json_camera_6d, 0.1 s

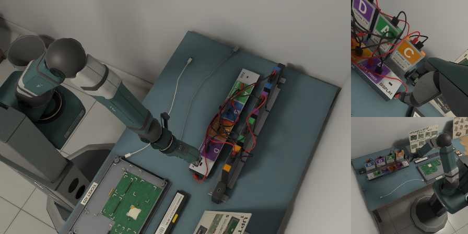R 51 149 1394, 10 41 91, 92 32 -24, 13, tips 15 27 124, 15 67 125, 7 43 74. Base. Camera 1431, -7 -44 -89
{"arm": {"position": [0.051, 0.149, 1.394], "rotation": [0.390, -0.854, 0.344, 0.916, 0.319, -0.245], "gripper": 0.013, "thumb": [0.015, 0.027, 0.124], "index": [0.015, 0.067, 0.125], "middle": [0.007, 0.043, 0.074]}, "base": [0.000, 0.000, 0.000]}

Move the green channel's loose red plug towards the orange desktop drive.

{"arm": {"position": [0.072, 0.169, 1.409], "rotation": [0.400, -0.855, 0.329, 0.904, 0.309, -0.297], "gripper": 0.012, "thumb": [0.015, 0.027, 0.124], "index": [0.015, 0.067, 0.125], "middle": [0.007, 0.043, 0.073]}, "base": [0.000, 0.000, 0.000]}
